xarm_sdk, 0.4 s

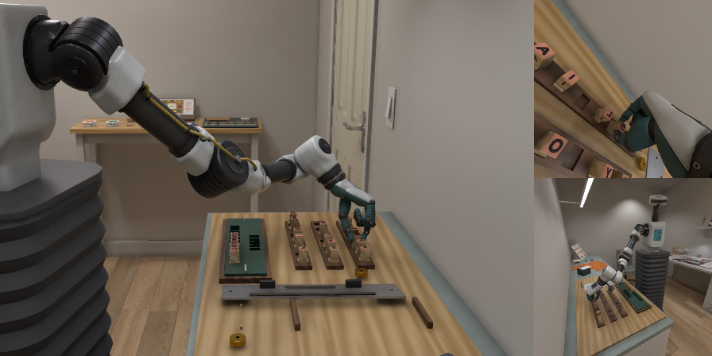R 408 -647 51, -30 -7 -95, 24 -97 0, 6, tips 15 31 124, 16 60 125, 7 43 74, -10 40 66, -22 39 59. Base. Camera -928 -672 546, 95 18 -26, 18 -98 1
arm.set_servo_cartesian([408.0, -646.9, 51.2, -179.9, 18.0, 13.8])
arm.set_gripper_position(52)
arm.move_thumb(15.1, 30.6, 124.4)
arm.move_index(16.1, 59.7, 125.5)
arm.move_middle(6.5, 43.3, 73.7)
arm.move_ring(-10.0, 40.4, 65.7)
arm.move_little(-21.6, 39.0, 58.9)
base.move(0.0, 0.0, 0.0)

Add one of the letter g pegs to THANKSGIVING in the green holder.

arm.set_servo_cartesian([409.0, -646.8, 66.0, -179.9, 18.0, 13.8])
arm.set_gripper_position(0)
arm.move_thumb(16.1, 44.6, 120.4)
arm.move_index(17.8, 47.9, 121.5)
arm.move_middle(6.6, 43.3, 68.4)
arm.move_ring(-9.9, 40.4, 60.4)
arm.move_little(-20.5, 40.0, 54.8)
base.move(0.0, 0.1, 0.0)
